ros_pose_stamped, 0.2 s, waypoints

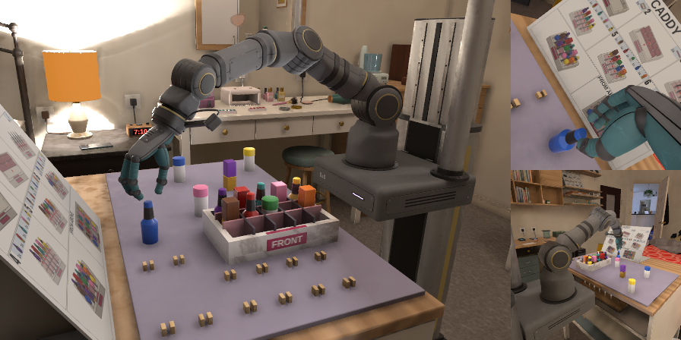R 669 153 109, 0 0 -100, 96 28 0, 24, tips 12 21 104, 18 58 105, 4 58 105. Base. Camera 767 843 377, -38 -87 -32, -92 39 2
pose: {position: {x: 0.6694, y: 0.1532, z: 0.1092}, orientation: {x: 0.598, y: 0.801, z: -0.001, w: 0.002}}
gripper: {position: 0.0245}
thumb: {thumb_x: 0.0125, thumb_y: 0.0209, thumb_z: 0.1043}
index: {index_x: 0.0176, index_y: 0.0581, index_z: 0.1054}
middle: {middle_x: 0.0037, middle_y: 0.0579, middle_z: 0.1052}
base: {forward: 0.0000, left: 0.0000, turn_left: 0.000}

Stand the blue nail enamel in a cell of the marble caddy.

pose: {position: {x: 0.6709, y: 0.1533, z: 0.0875}, orientation: {x: 0.598, y: 0.801, z: -0.001, w: 0.002}}
gripper: {position: 0.0274}
thumb: {thumb_x: 0.0125, thumb_y: 0.0192, thumb_z: 0.1043}
index: {index_x: 0.0175, index_y: 0.0596, index_z: 0.1054}
middle: {middle_x: 0.0037, middle_y: 0.0595, middle_z: 0.1052}
base: {forward: 0.0000, left: -0.0002, turn_left: 0.000}
